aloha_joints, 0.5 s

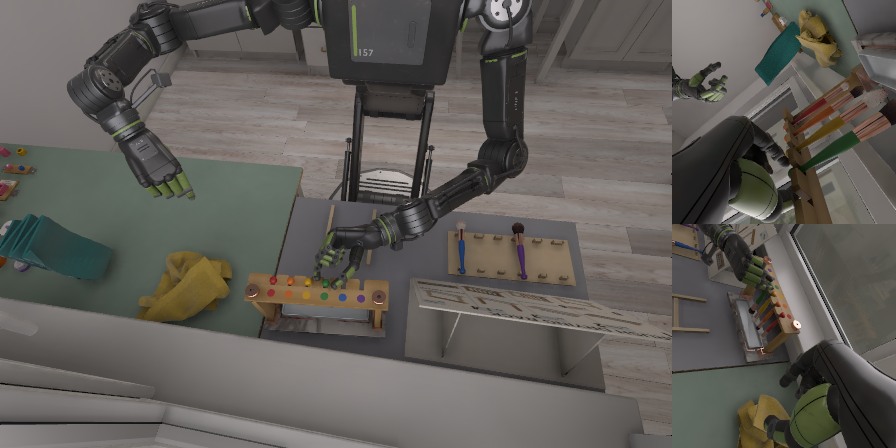R joints 71 74 -57 93 107 -74 -35, 474 -370 293, 0 0 -100, 62 78 1, 22, tips 15 21 124, 15 72 125, 7 44 74, -10 40 66, -21 39 60. L joints 31 17 -45 90 74 -14 -129, 588 -50 205, 96 -27 0, 27 96 -1, 12, tips 15 -28 124, 15 -66 126, 7 -43 73, -10 -40 66, -21 -39 59. Torso joints 430. Base. Camera 819 71 871, -46 -17 -87, -20 98 -8
[0.534, 0.292, -0.780, 1.578, 1.289, -0.245, -2.257, 0.12, 0.015, -0.028, 0.124, 0.015, -0.066, 0.126, 0.007, -0.043, 0.073, -0.010, -0.040, 0.066, -0.021, -0.039, 0.059, 1.245, 1.299, -1.001, 1.619, 1.863, -1.288, -0.618, 0.23, 0.015, 0.021, 0.124, 0.015, 0.072, 0.125, 0.007, 0.044, 0.074, -0.010, 0.040, 0.066, -0.021, 0.039, 0.060, 0.430, 0.000, 0.000, 0.000]

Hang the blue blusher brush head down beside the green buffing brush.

[0.431, 0.285, -0.693, 1.712, 1.082, -0.328, -2.108, 0.12, 0.015, -0.028, 0.124, 0.015, -0.065, 0.126, 0.007, -0.043, 0.074, -0.010, -0.040, 0.066, -0.021, -0.039, 0.060, 1.245, 1.301, -1.001, 1.621, 1.864, -1.287, -0.618, 0.23, 0.015, 0.021, 0.124, 0.015, 0.073, 0.125, 0.006, 0.044, 0.074, -0.010, 0.040, 0.066, -0.022, 0.039, 0.060, 0.430, 0.000, 0.000, 0.000]
